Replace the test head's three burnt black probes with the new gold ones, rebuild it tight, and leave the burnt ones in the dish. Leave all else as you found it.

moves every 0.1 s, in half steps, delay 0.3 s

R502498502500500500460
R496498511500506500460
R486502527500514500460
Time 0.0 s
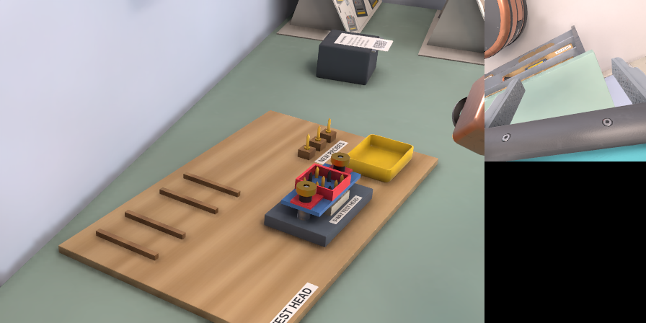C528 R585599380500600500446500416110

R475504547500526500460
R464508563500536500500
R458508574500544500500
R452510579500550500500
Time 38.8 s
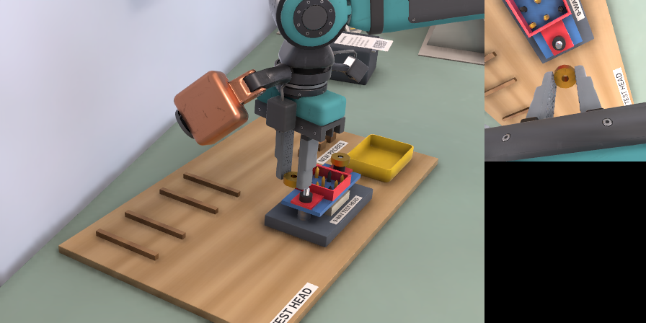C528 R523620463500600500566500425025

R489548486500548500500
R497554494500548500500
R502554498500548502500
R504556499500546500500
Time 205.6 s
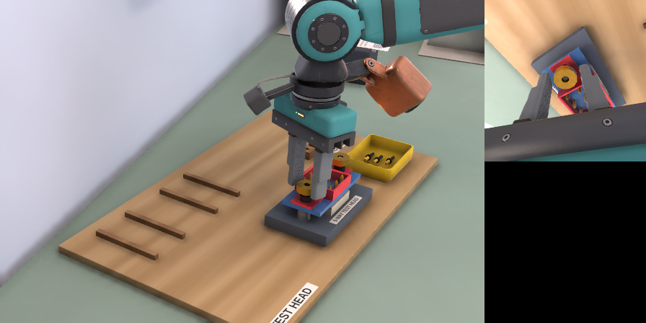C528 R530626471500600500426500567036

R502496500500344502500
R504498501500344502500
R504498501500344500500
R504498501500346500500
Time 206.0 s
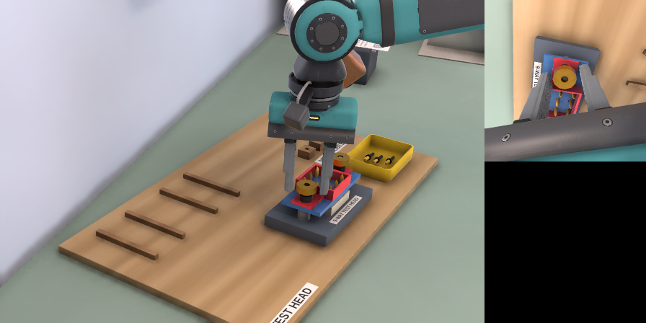C528 R530626470500600500400500492036

R502496500498346500500
R502496500498346502500
R502496500498344502500
R502498502498344502500
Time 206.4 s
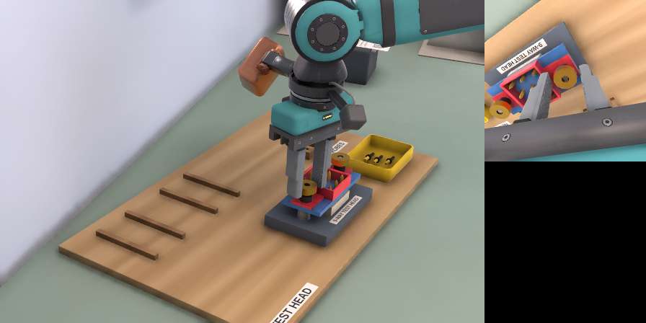C528 R530626471501600500439501421036

R502498502500344500500
R502498502500344500500
R502496502500344500500
R502496500498344500500
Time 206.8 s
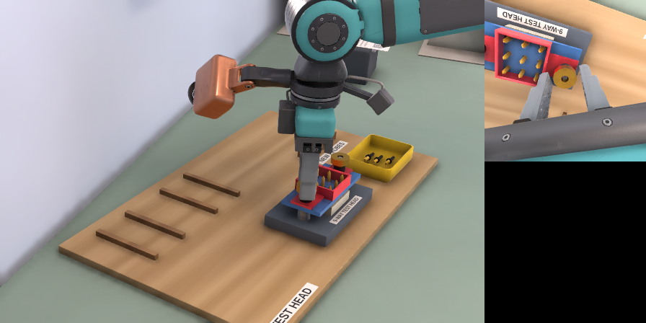C528 R530626470500600500516500401036

R502496502498344500500
R502498500498346500500
R502498502500346500500
R504498499500346500500
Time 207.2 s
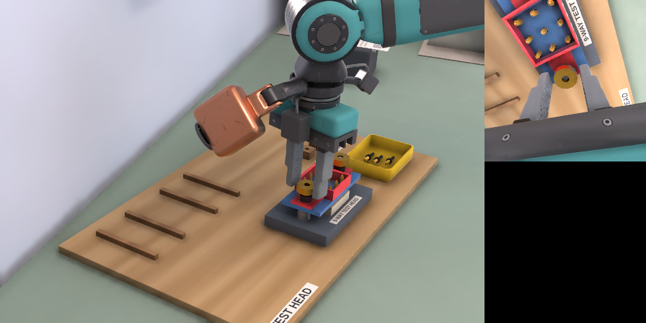C528 R530626471500600500584500446036

R502496500500344500500
R502496500500346500500
R502496502500360500500
R502498502500382498500
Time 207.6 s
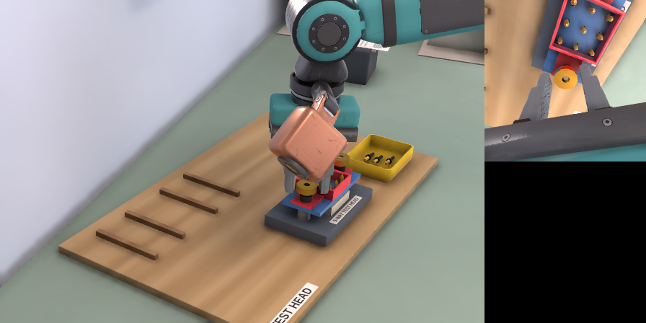C528 R530626470499600500594500534036

R504498501500420498500
hold
R502498500500482500500
R502496500500494500464
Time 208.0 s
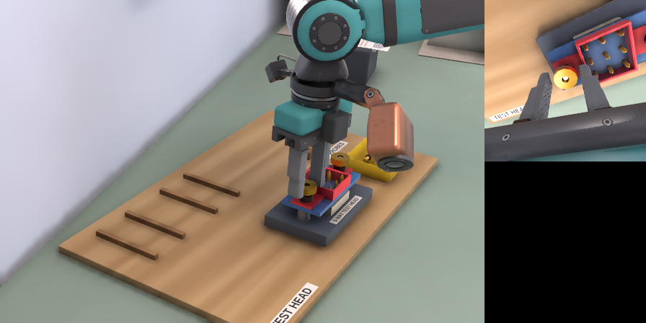C528 R530626471500600500556500583036

hold
hold
hold
R502498500500506500500
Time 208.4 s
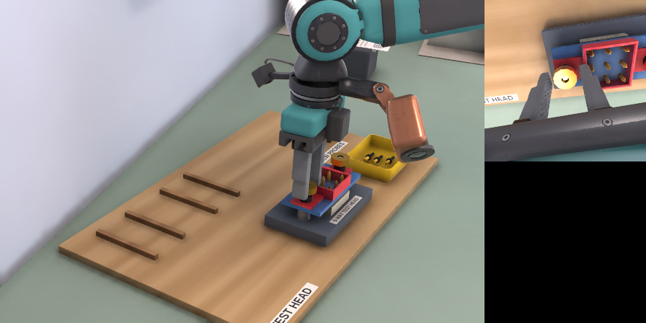C528 R530626471500600500545500589026

R502498500500530500500
R502498502500562500500
R502498502500598500500
R502498500500626500500
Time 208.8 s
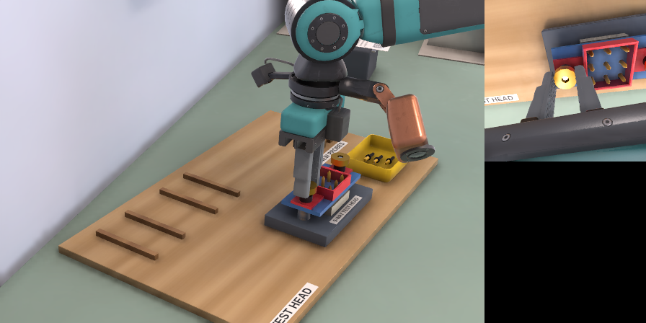C528 R530626471500600500548500588025

R502498500500642500500
R502498500500650500500
R502498500500652500500
R502498500500654500500
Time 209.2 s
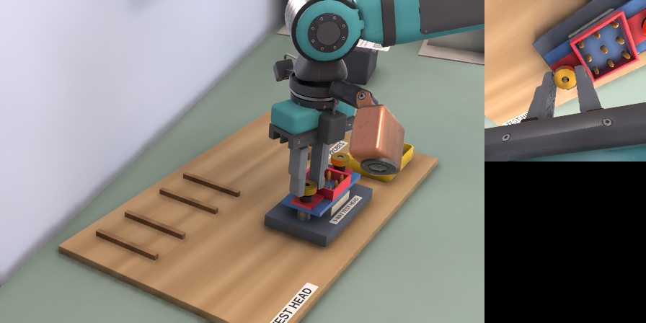C528 R530626471500600500588500547025

R502498500500654500500
R502498500500654500500
R502498500500654500500
R502498500500654500500
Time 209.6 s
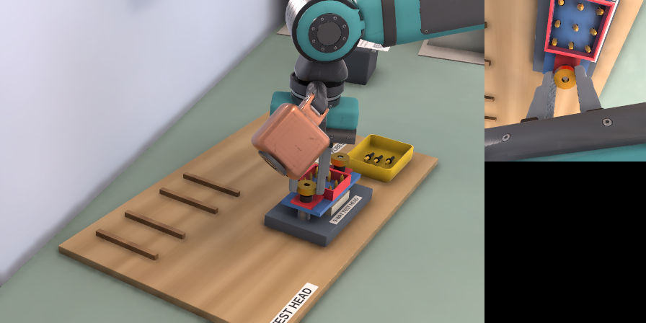C528 R530626471500600500591500459025

R502498500500654500500
R502498500500654500500
R502498500500654500500
R500498500500654500500
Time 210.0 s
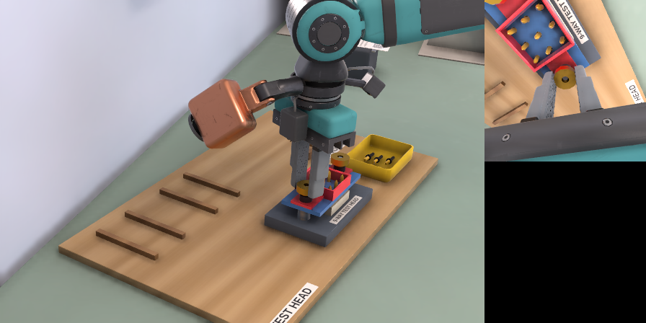C528 R530626471500600500542500409025

R500498500500654500500
R500498502500654500500
R500498502500654500500
R500498502500654500500
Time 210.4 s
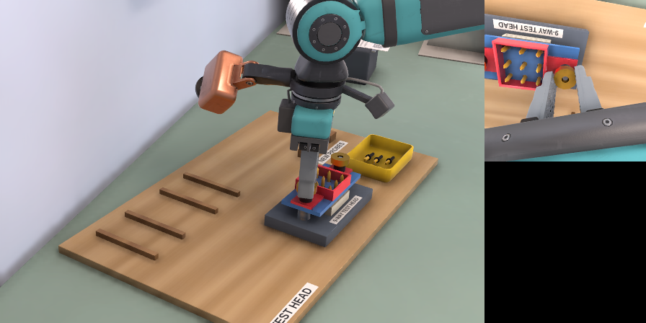C528 R530626470500600500462500407025

R502498502500654500500
R502498502500654500500
R502498502500654500500
R502498502500656500500
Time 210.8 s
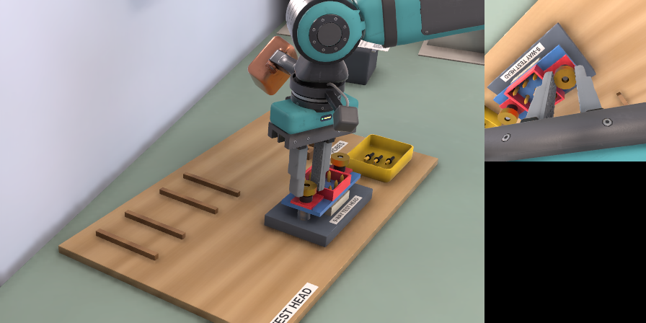C528 R530626470500600500407500464025

R502498502500656500500
R502498502500652500500
R502498502500638500500
R502498502500618500500
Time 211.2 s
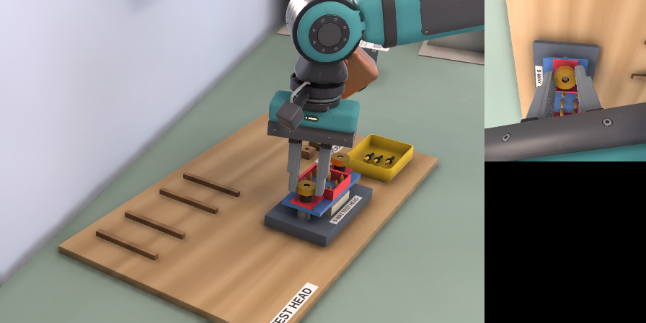C528 R530627470500600500410500544025

R502498502500584500500
R502498502500554500500
hold
R502498502500514500511
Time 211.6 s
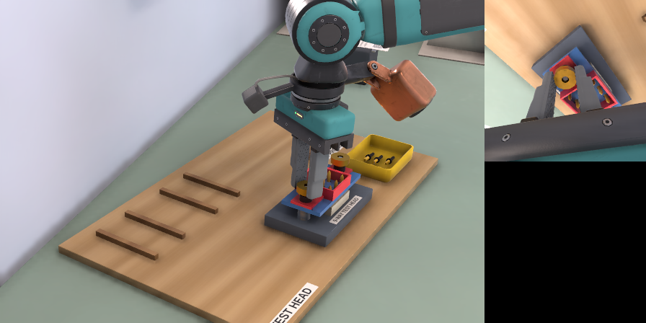C528 R530627470500600500457500590025

hold
hold
hold
hold
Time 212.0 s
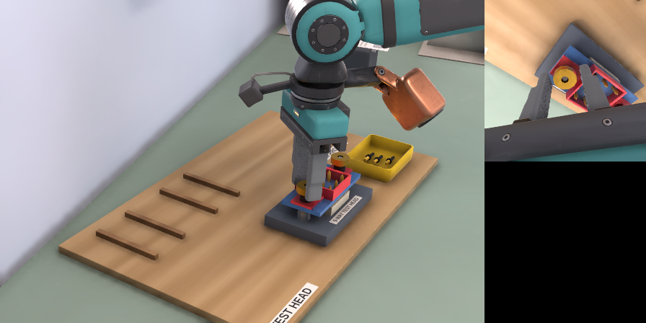C528 R530627471500600500469500595036

hold
R502496500500470500500
R502496500500436500500
R502496500500398500500
R504496501500372500500
R504498501500356500500
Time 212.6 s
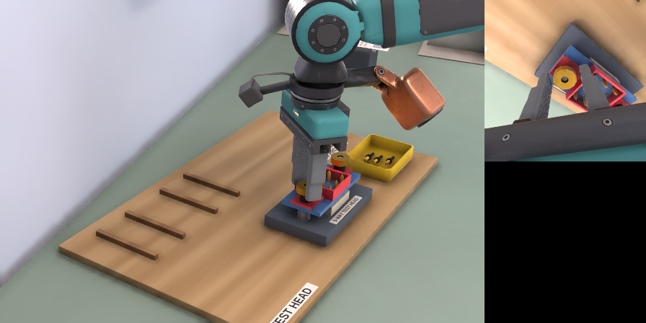C528 R530627471500600500453500588036

R504498501500348500500
R502498500500346500500
R502496500500344500500
R502496500500344502500
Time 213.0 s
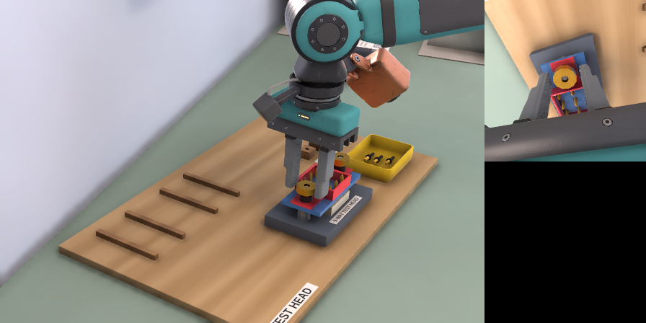C528 R530627471500600500409500542036

R502496500500344502500
R504498501498344502500
R502498502500344500500
R502498502500344500500
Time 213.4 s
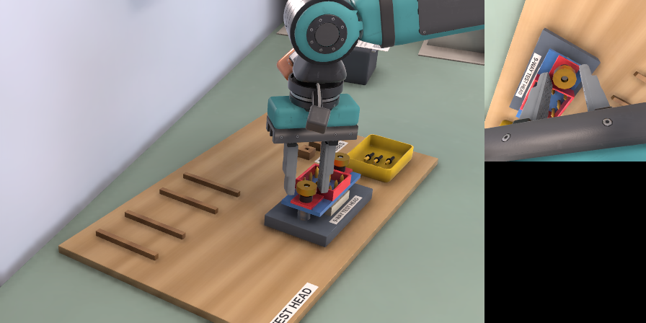C528 R530626470500600500408500462036

R502496500500346500500
R502496500498346500500
R504496501498346500500
R502498502498344500500
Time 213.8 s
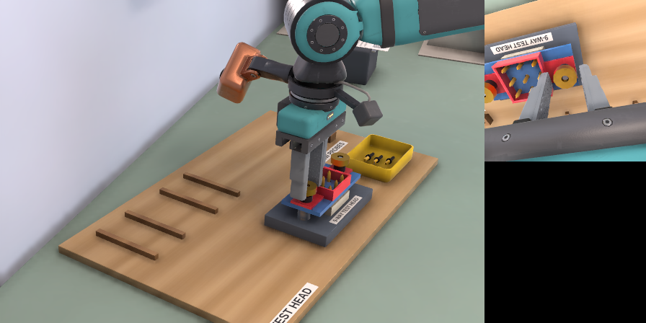C528 R530627471500600500466501406036

R502498502498344502500
R502498500498344502500
R502496500498344500500
R504496499500344500500
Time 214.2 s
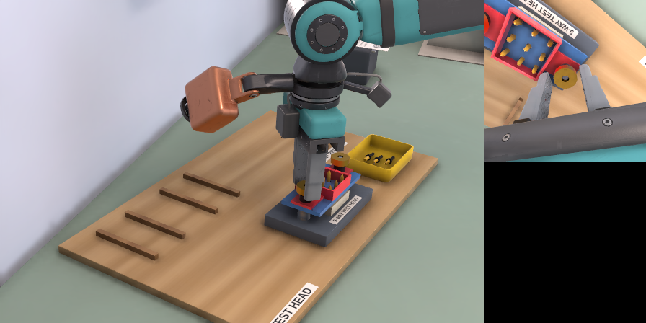C528 R530627471500600500546500411036

R502496502500344500500
R502498502500346500500
R502498502500346500500
R502498502500346498500
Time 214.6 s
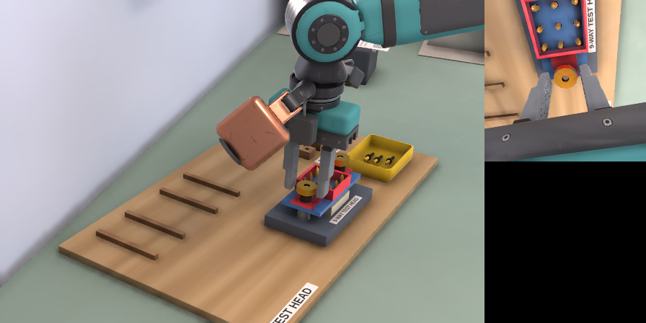C528 R530626470500600500596500474036

R502498500500348498500
R502496500500360498500
R502496500500380500500
R504496499500418500500
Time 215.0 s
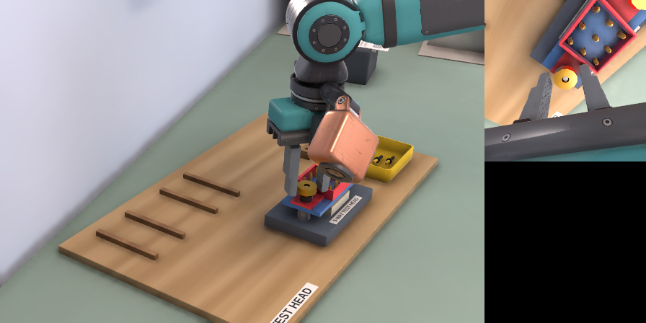C528 R530627471500600500585500553036

hold
hold
R502498502500494500464
hold
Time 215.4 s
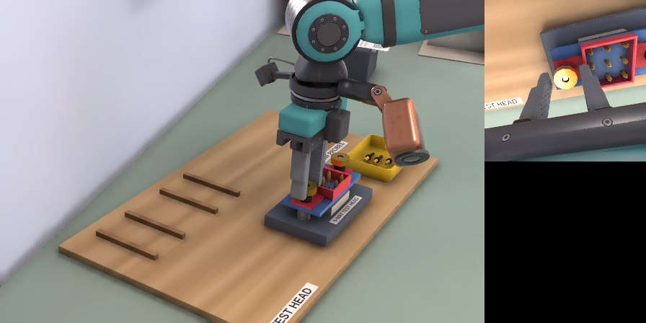C528 R530626470500600500547500588036

R502498502500500500500
hold
R502498502500506500500
R502498502500530500500
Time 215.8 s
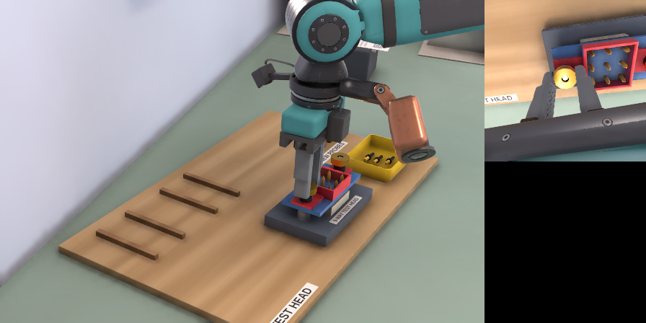C528 R530626470500600500545500590025

R502498502500560500500
R502498500500596500500
R502498500500622500500
R502498500500638500500
R502498502500644500500
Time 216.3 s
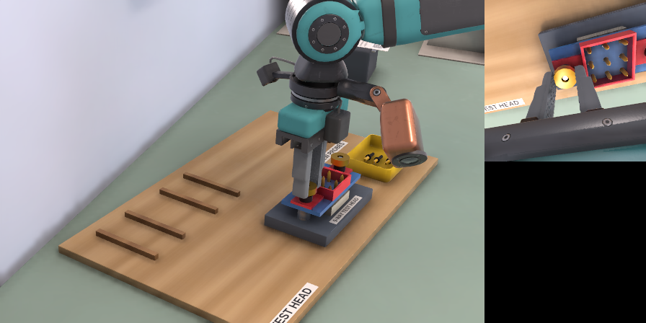C528 R530626470500600500571500571025

R502498502500648500500
R502498502500648500500
R502498502500650500500
R502498502500648500500
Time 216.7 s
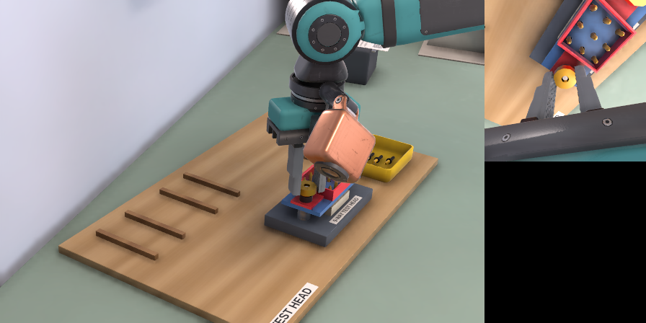C528 R530627470500600500599500512025

R502498502500650500500
R502498502500650500500
R502498500500650500500
R502498500500648500500
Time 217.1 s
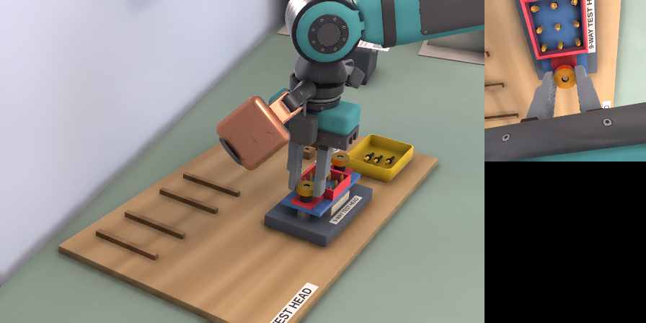C528 R530627470500600500578500438025

R502498500500648500500
R502498502500648500500
R502498502500650500500
R502498502500650500500
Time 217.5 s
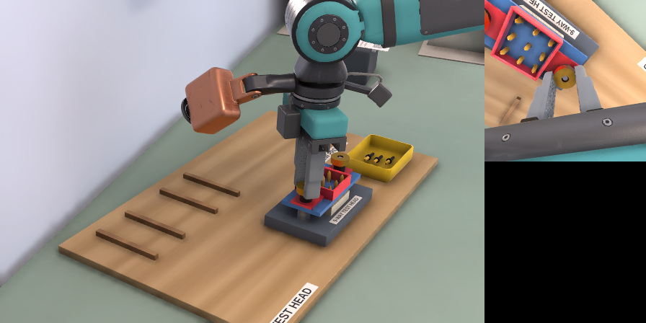C528 R530627470500600500511500401025

R502498502500650500500
R502498502500650500500
R502498502500650500500
R502498500500646500500
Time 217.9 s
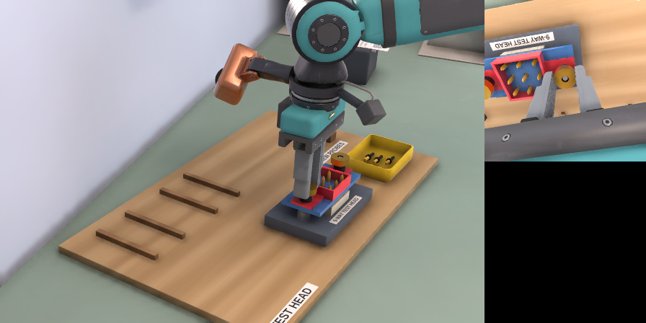C528 R530627470500600500436500423025

R502498500500634500500
R502498500500614500500
R502498502500578500500
hold
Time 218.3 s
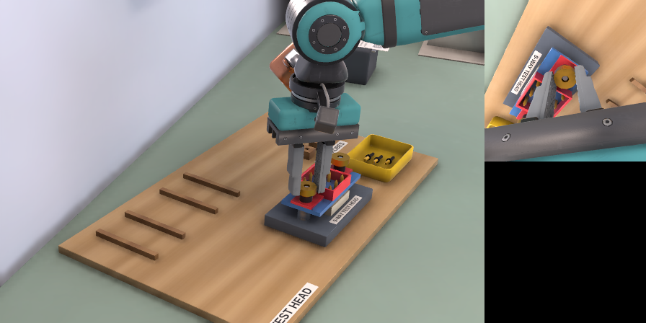C528 R530627470500600500401500490025

hold
hold
hold
hold
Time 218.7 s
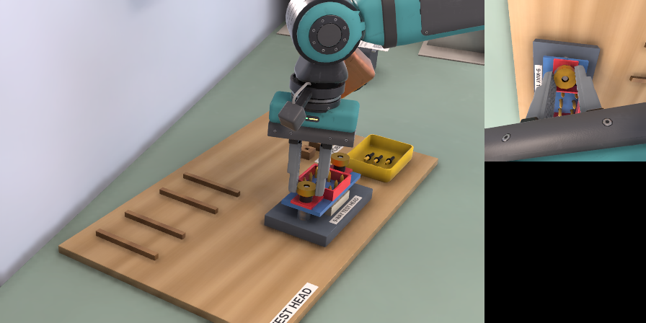C528 R530627470500600500403500523025

R502498500500522500500
R502498500500546500500
R502498500500576500500
R502498502500592500500
R502498502500596500500
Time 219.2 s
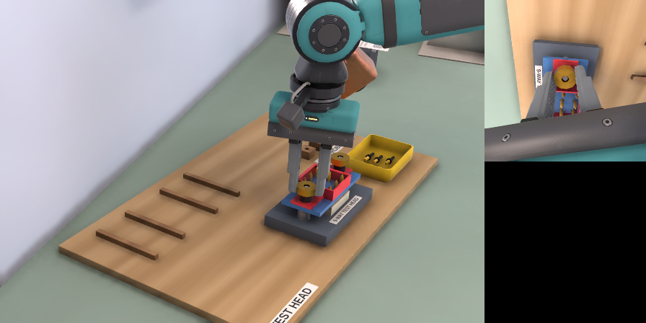C528 R530627470500600500404500528025

R502498502500586500500
R502498502500562500500
hold
hold
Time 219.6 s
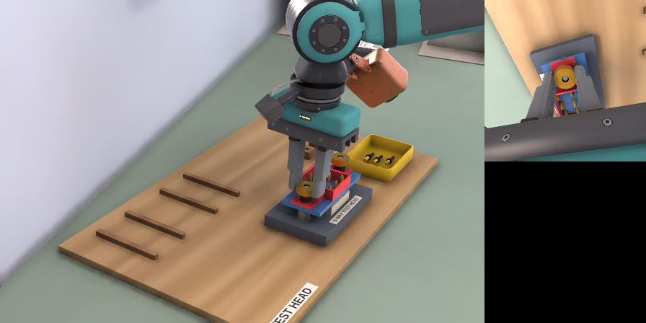C528 R530627471500600500425500566025

hold
hold
hold
R502498500500504500518
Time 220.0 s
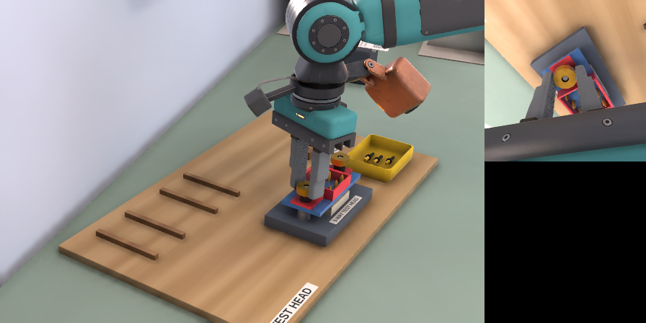C528 R530627471500600500439500580026

hold
hold
hold
R502494502
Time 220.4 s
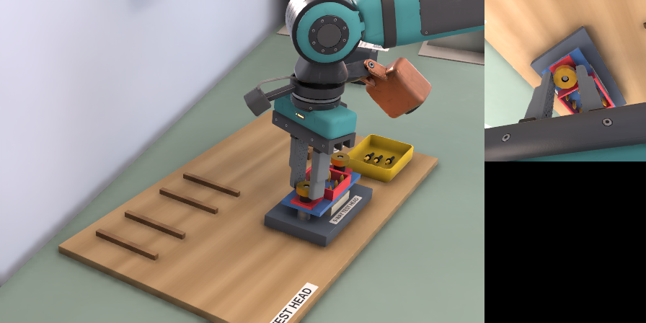C528 R530627471500600500440500580044

R502478502
R502458502
R502424500
R504396499
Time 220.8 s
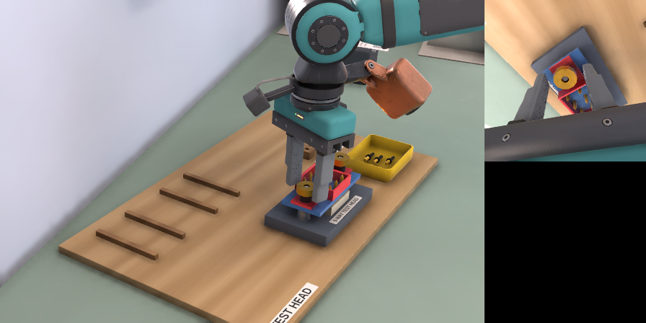C528 R530627471500600500441500581044

R502392500
R504406501
R502438502
R502464502
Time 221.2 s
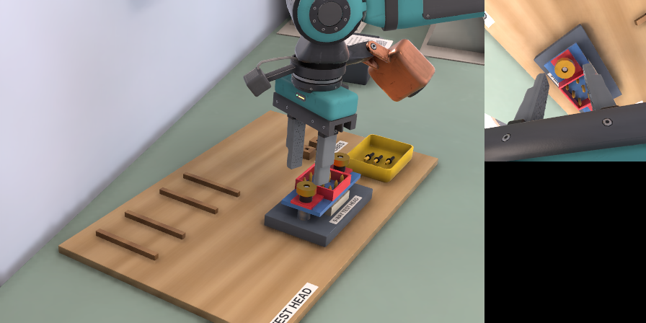C528 R530616470500600500441500581044

hold
hold
hold
hold
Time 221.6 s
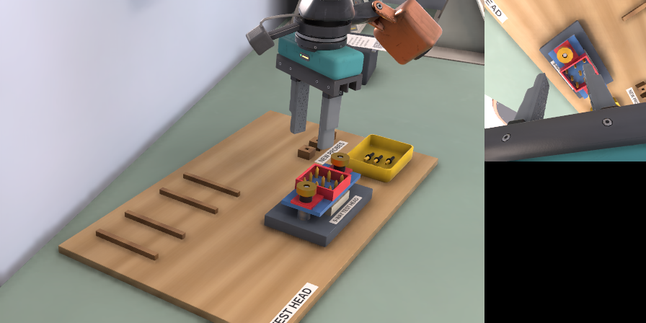C528 R530606471500600500441500581044

hold
hold
hold
hold
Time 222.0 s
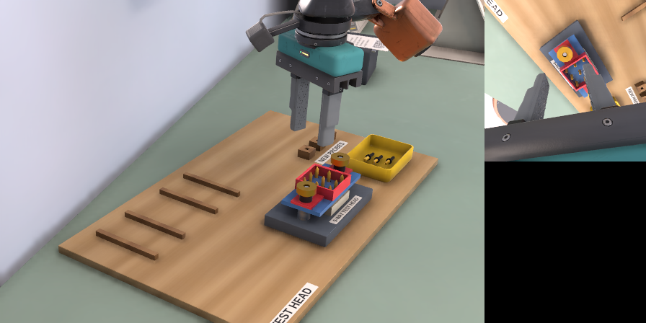C528 R530606471500600500441500581044

hold
hold
hold
hold
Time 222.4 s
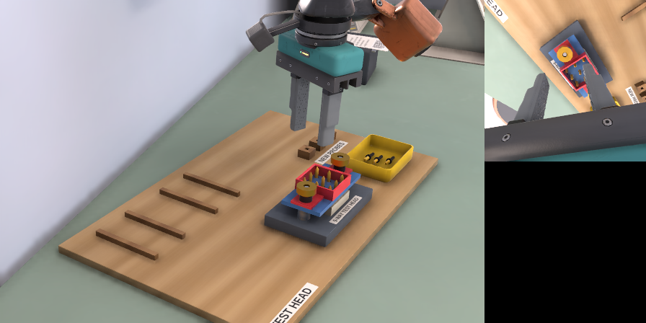C528 R530606471500600500441500581044

done
